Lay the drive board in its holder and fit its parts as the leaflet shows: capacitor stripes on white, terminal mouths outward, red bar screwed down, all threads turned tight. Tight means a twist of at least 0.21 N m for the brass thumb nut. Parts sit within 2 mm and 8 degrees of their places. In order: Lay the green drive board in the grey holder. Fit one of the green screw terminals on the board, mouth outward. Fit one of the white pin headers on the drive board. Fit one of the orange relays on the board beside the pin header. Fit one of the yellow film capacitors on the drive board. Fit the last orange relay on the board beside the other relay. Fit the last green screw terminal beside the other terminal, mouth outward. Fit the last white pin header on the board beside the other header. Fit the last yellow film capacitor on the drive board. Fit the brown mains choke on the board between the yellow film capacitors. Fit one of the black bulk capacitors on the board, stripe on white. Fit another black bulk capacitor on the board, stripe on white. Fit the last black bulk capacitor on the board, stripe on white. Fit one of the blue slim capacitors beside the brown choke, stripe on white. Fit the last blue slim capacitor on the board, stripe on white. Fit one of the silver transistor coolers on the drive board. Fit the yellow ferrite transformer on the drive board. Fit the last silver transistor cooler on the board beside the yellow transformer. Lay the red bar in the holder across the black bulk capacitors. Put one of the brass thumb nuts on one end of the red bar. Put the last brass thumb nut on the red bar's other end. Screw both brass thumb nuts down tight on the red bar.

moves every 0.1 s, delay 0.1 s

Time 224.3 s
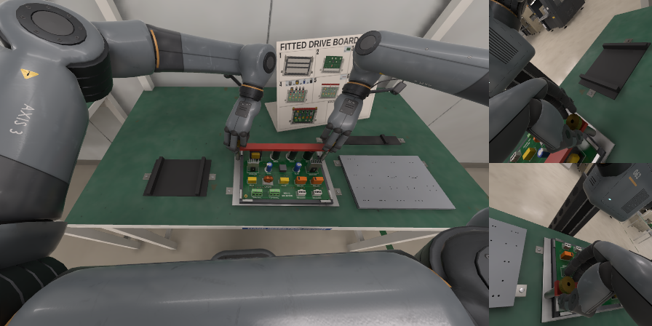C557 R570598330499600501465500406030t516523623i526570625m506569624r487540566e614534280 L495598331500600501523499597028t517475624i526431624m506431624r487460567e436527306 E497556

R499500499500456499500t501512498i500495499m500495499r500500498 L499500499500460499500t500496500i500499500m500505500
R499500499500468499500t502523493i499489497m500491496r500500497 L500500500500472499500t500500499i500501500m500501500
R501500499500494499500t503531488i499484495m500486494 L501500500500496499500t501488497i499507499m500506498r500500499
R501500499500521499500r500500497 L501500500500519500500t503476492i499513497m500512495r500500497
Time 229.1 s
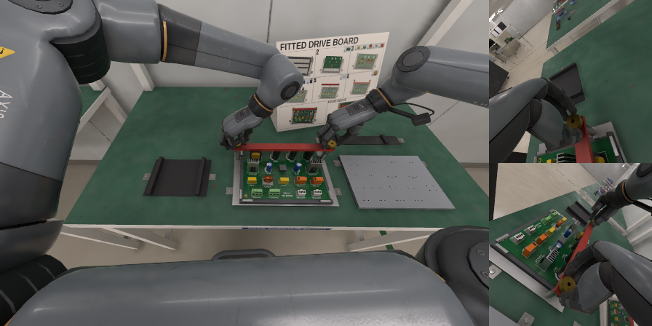C557 R570598330500600500402500479025t516526623i526569624m506565624r487541558e621529261 L495598330500600501592500539025t517474624i526431625m506434624r487459558e446521305 E497556

R499499500500447499500t501497500i500500501m500504501r500499506 L499500500499452499500r500501505
R499499500500447499500i500499500r500499506 L498500501500452499500m500498500r500501506e483511503
R499500500499447499500t500502501i500498500m500499501r500500505 L499500501500452499500t500496500i500503500m500503500r500500505
R499501499499448499500t500505500i499494499m500495500e484506528 L500501500500452499500t500494500i499505500m500505500
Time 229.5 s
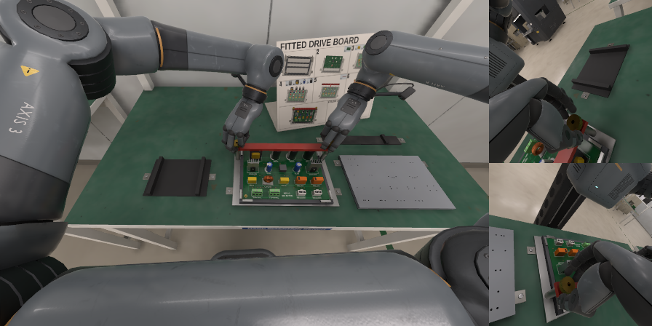C557 R570598330500600501447500415032t517523623i526571625m506570625r487540564e615534277 L495598330500600501541499591031t516477624i526429625m506430624r487460564e439526306 E497556

R499501499500449499500t500505500m500495500 L500501500500453499500i499505500
R499500500500456499500t500505500i500495500m500495500 L499500499499460499500t500495500i499506500m500505500
R500500499500469499500t500499500i500501500m500495500 L499500499500471499500t501499500i500502500m500501500
R501500499500495499500t501511497i500495499m500496498r500500499 L500500500500495499500t502487496i500506498m500505498r500500499
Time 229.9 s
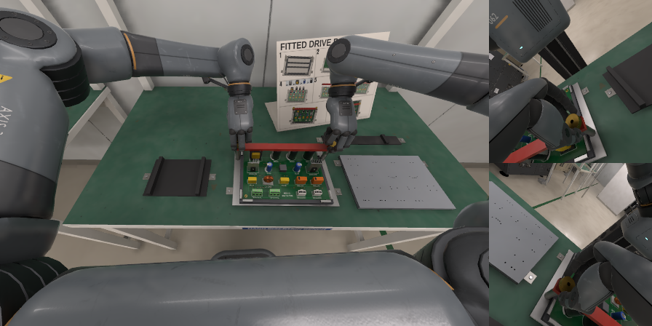C557 R570598330500600499515499401023t517527624i525567625m506565625r487540567e611536284 L495598330500600500478500598022t515473624i525434625m506435625r487460566e427528304 E497556

R501501500501521499500t502523493i499489497m500492496r500500497 L501500500500519499500t504474491i499512496m500510495r500500497e514498503
R501501501501539500500t502526491i499488496m500491495 L501500500500536500500t504472489i499513495m500512494
R501500500500548500500t504526491i499487496m500490496r500500497e511493482 L501500499501545501500t503476491m500511495r500500497
R501500500500552500500t505528489i499485495m500489495r500500497 L501499498501548501500t503474490i499514495m500512495r500500497
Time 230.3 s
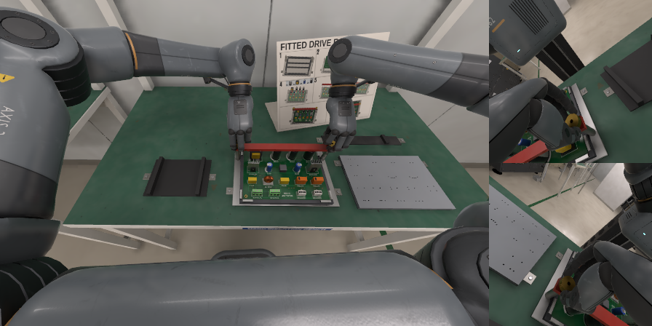C557 R570598330501600500479500402019t515529623i525566624m506563623r487540564e614534280 L495598330501600500511500599019t516470623i525434624m506436624r487460564e437527306 E497556

R501500500500554500500t506530488m500488495r500500497 L500499498500548501500t504471489i499516495m500513495r500500497
R501500500501554501500i499485495r500500497 L500499498500548501500t504469487m500514494r500500497
R501500499501553501500t506529488r500500497 L500499498500549501500m500513494r500500497
R500499499500553500500 L500499498501549500500e510480494
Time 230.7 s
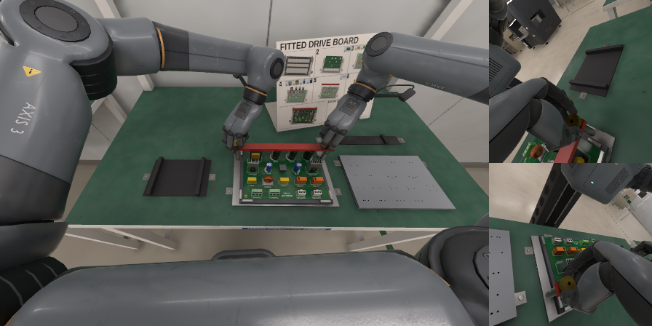C557 R570598330501600500415501447018t515530623i525566624m506563623r487540560e620531265 L495598330500600500575500566018t517471623i525435624m506436624r487459560e445523305 E497556

R500500500500552500500t504522492i499488496m500491496 L500499498501547500500t503477492i499512496m500510496
R500500500501545501500t501508498i500496499m500497499r500500501 L500499498500541501500t501492498i500504499m500504499r500500501
R499499500501534501500t499500500i500501500m500501500 L500499499500532501500t500501500i500499500m500499500
R499499500501519500500t500499500i500501500m500501500 L499499499500518500500t499501500m500499500
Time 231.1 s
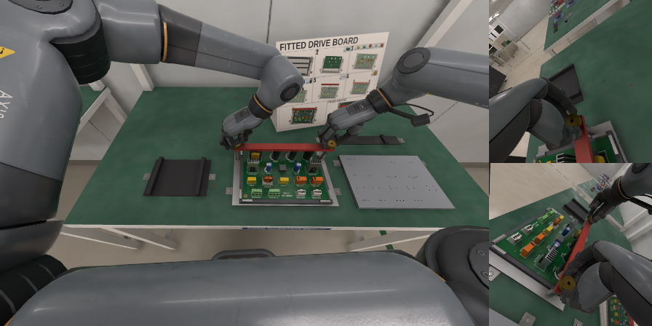C557 R570598330501600500401501516020t516528623i525567624m506563624r487540559e623526250 L495598330500600500600500507020t518471623i525433625m506436624r487460559e446516303 E497556

Rt500499500i500502500m500502500 Lt499502500i500499500m500498500
R500500500500501500500t501499500i500502500m500502500 Lt499502500i500498500m500498500
Rt501498500i500504500m500504500 L500500500t499503500i500497500m500496500
Rt500498499i500502500m500503500 Lm500497500
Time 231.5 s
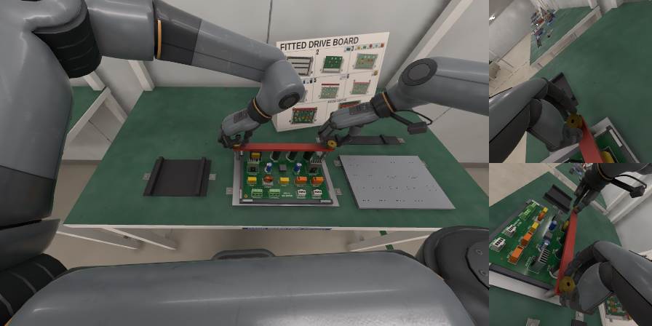C557 R570598330501600500404501526025t515526623i526569624m506565624r487540560e623525248 L495598330500600500600500497025t517474623i526431625m506433624r487459560e445515302 E497556

Ri500499500 Lt500502500i500499500r500500502
R499500500500502501500t500498500i500499500m500502500r500500503 L500501501500502500500m500499500r500500504
R500501500500501501500t501499501r500500505 L500501502500501500500m500499500r500500505
R500501500500487500500t501499501m500502501r500500505 L500500501500488500500t500501500r500500504
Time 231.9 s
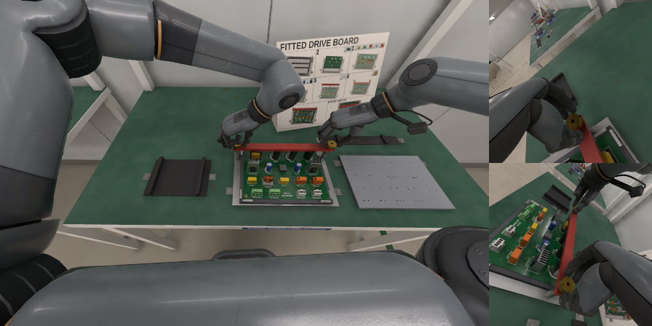C557 R570598330500600500404500528029t515524623i526570624m506569624r487540562e623525247 L495598330500600500600500496029t517476623i526430625m506431624r487460562e445515303 E497556

R500500500500470500500 L500500500500473500500r500500503
R500499501500458500500t501500500i500501500r500500502 L500501501500462499500m500499500
R499499501500451500500e492511542 L500500502500455499500
R499499500500448500500 L499499501499452500500
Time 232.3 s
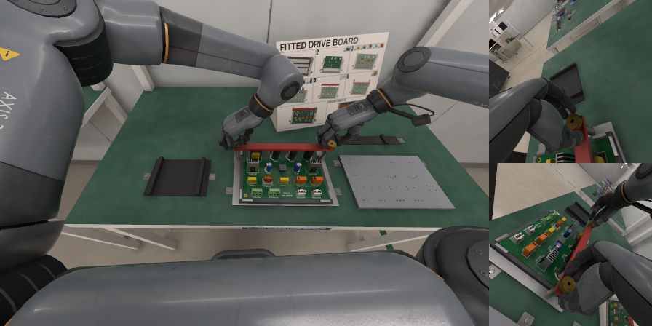C557 R570598330500600500402500479031t517523623i526570624m506570625r487540566e621530261 L495598330500600501592499540031t517477623i526430625m506430624r487460566e446522305 E497556

R499499500500447499500 L499500500499452500500e491514504
R499500499500447499500 L499500500500452499500
R499500499500447499500t500502500i500498500m500497500e483507534 L499500500500452499500t500498500i500503500m500502500
R499500500500447499500t500505500i499493500m500495500 L499500500500452499500t500495500i499505500m500508500
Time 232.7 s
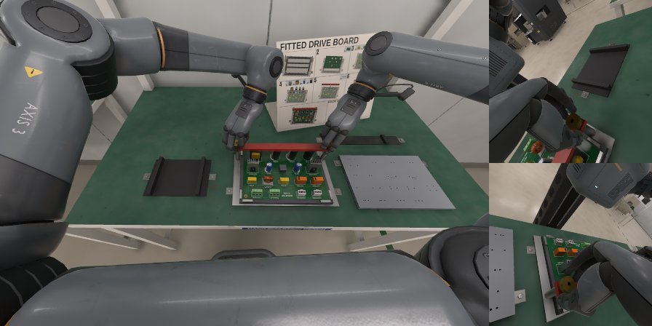C557 R570598330499600500447500415031t517523623i526571624m506570625r487540566e615534277 L495598331500600501540500591031t517477623i526430625m506429624r487460566e439527306 E497556

R499500500500448499500i499491500m500495500 L499501500500454499500i499505500m500504500
R499501499500456499500t500504500i500499500m500495500 L499500500500461499500t500496500i500501500m500505500
R500501499500469499500t500499500i500499500m500499500e494500508 L500500500500471499500t500496500m500499500
R500500500500494499500t501512497i499493498m500495498r500500499 L501500500500495499500t501490497i499507498m500506498r500500499
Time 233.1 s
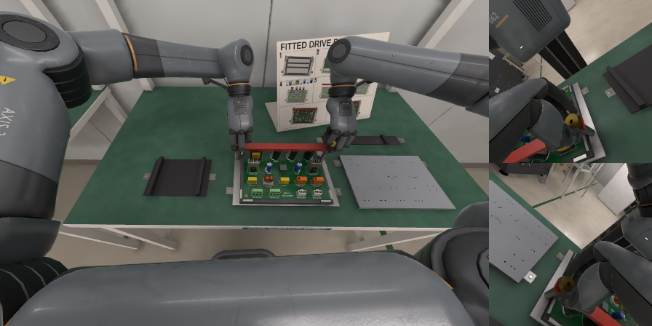C557 R570598330499600500515500401023t517527624i525567625m506564625r487540566e612535284 L495598331499600500478500597023t516473624i525433625m506434625r487460566e427529304 E497556

R501500501500520499500t502524492i499487496m500490495r500500497 L501500500500519499500t503478493i499514496m500512495r500500497e516498504
R502501501500539500500t502519494i499489497m500492496 L502500500500536500500t504469488i498519494m500517493
R502500500500549500500t503519494i499488497r500500497 L502500500501545500500t504471488m500515493r500500497
R502500500500552500500t504521493i499487496m500492497r500500497 L501500499501548500500t503470487i498518494m500516493r500500497
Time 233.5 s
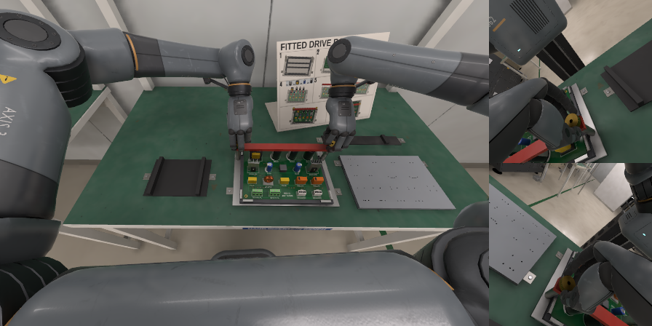C557 R570599330500600500479500402019t515529623i525566625m506562623r487540564e614535280 L495599331500600500510500599019t517470623i525435625m506436624r487460563e436528306 E497556

R502500500500553501500t505525491i499485495m500490496r500500497e515489470 L501499499501549501500
R501500500500553501500t505528489i499483494m500489495r500500497 L501499499500549501500r500500497
R501500499500553500500t506529488m500488495r500500497 L501499499500549501500e517484496
R501500499500553500500 L501499499501549501500t503471488m500515494r500499497
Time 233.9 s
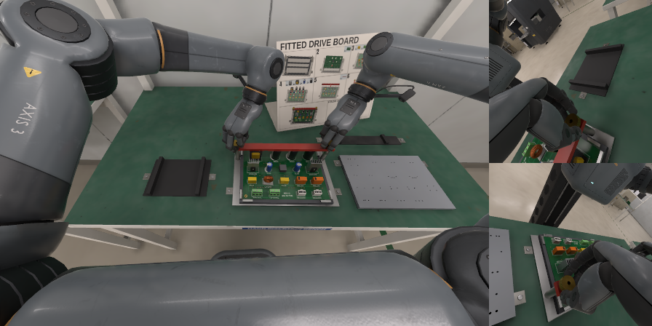C557 R570599330500600500415500447018t515530623i525566625m506562623r487540560e620530265 L495598331501600500574500567018t517470623i525435625m506436624r487460560e445523305 E497556

R501500499500552501500t504522492i499487496m500491496r500501499 L500499499501548500500t502478492i499513496m500511495
R500499499500545501500t501508498i500495499m500497499r500500501 L500499499500541500500t501492498i500504499m500504499r500500501
R499499499500532501500t500499500i500501500m500501500 L500499499500529500500t500501500i500499500m500499500
R499500500500505500500t500499500m500501500 L500499499500505500500t500501500i500499500
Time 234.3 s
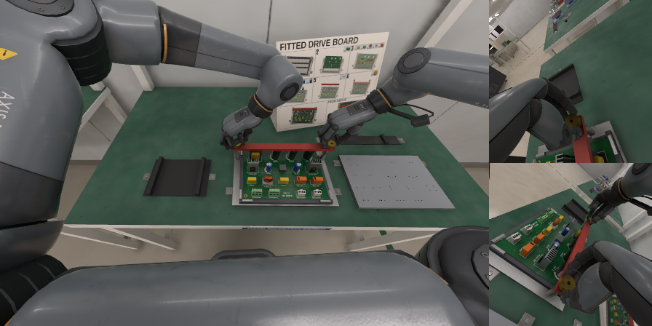C557 R570599330500600500401500515019t515529623i525567625m506562624r487540559e623526250 L495599331500600500600500508020t517471623i525434625m506435624r487459559e445517303 E497556

R500500500501479500500t500499500i500502500m500502500 L500500500500482500500t499501500i500499500m500498500
R499500500500462500500t501499500i500502500m500502500 L500500501500465500500t500501500i500498500m500498500e504511504
R499499500500452500500t500497500i500504500m500504500 L500499501500455500500t500503500i500496500m500496500
R499498500500448500500i500502500 L499499501500452500500
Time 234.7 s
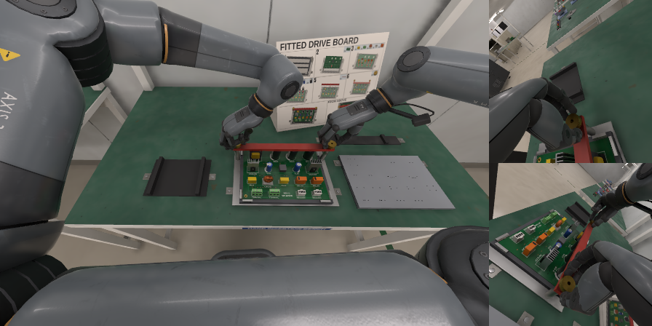C557 R570599330500600500402500479025t515526623i526569625m506565624r487540559e621530262 L495598330500600500591500540025t517474623i526431625m506433624r487459560e446521305 E497556

R499499500500447499500t500498500m500503500r500500501e486510541 L499500500500453499500t500503500m500498500r500500501
R499500500500447499500t501499500m500502500r500500504 L499500500500453499500i500500499r500501504
R499500499500447499500t502503501i500497500m500499501r500500507 L499500501500452499500t500497500i500504500m500503500r500501507
R499501499500447499500t501504501i499495500m500497501e484504527 L499501501499452499500t500496500i500505500m500505500
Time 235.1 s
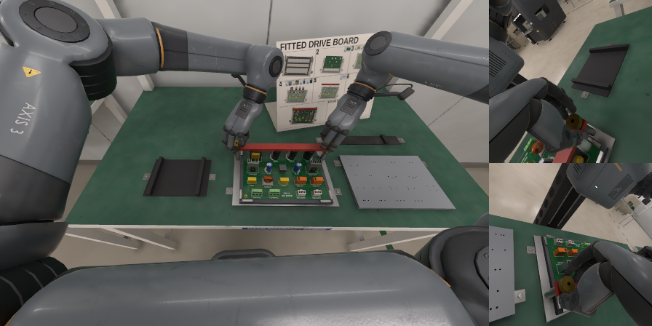C557 R570598330499600500447500415029t516524623i526571625m506569624r487540562e615534277 L495598330500600501541499591030t517476623i526429624m506430624r487460562e439528306 E497556

R499501499500449499500t501504501i499495500m500496501 L499501500499453499500m500505500e469503496
R499500499500456499500t500505500i499494500m500495500 L499501499500460499500t500497500i500500499m500505500
R500500499501466499500t501507498i500496499m500497499 L500500500500470499500t500497501m500500499
R500500500501481499500t502519494i499491497m500493497r500500498 L500500500500483499500t500501500i500501500m500501499
